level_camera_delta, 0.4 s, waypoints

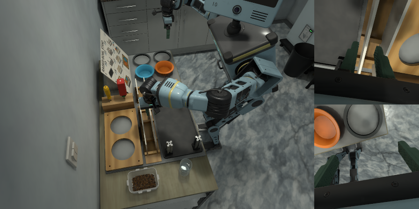R 52 804 1207, -1 100 0, -11 0 99, 110. L -47 886 588, 1 100 0, -99 1 -17, 30. Base. Camera 1858, -1 81 59, 100 2 0

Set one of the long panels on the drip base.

R500500500 L498572498500499501500
